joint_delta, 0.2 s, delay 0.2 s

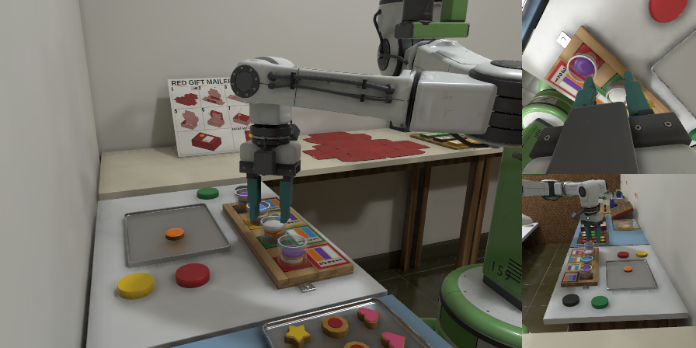R joints -83 82 89 120 -79 -95 -97, 667 160 98, 3 6 -100, 88 -47 0, 44. Torso joints 337. Base. Camera 811 800 372, -19 -94 -30, -98 20 -1

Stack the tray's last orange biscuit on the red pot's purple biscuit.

R647469498390515504462500 B500500500
